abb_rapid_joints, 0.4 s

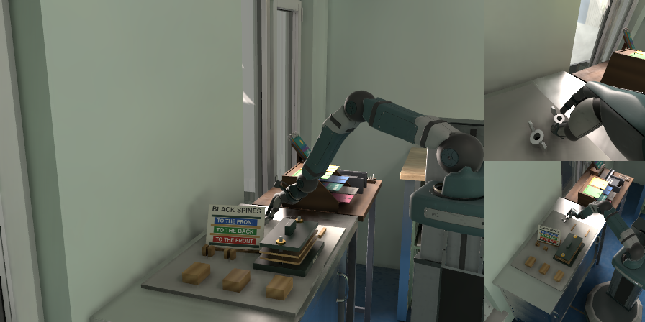R joints 104 67 82 -17 47, -80 -697 26, 35 -42 -84, -77 -64 1, 14, tips 16 27 125, 15 68 126, 6 43 75. Torso joints 792. Base. Camera 1459 318 667, -78 -58 -22, -59 81 -2
MoveAbsJ [104.1,66.7,81.8,-16.8,47.1], vmax, fine, tool0;
g_MoveTo 14.0;
Set_thumb [16.3,26.8,124.6];
Set_index [15.2,68.2,126.1];
Set_middle [6.4,43.5,74.6];
Set_torso [791.7];
Set_base [0.0,0.0,0.0];

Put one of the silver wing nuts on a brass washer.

MoveAbsJ [104.1,67.0,81.7,-16.8,47.0], vmax, fine, tool0;
g_MoveTo 7.8;
Set_thumb [15.2,34.3,124.4];
Set_index [15.3,68.8,125.7];
Set_middle [6.4,42.8,74.2];
Set_base [0.1,0.0,0.0];
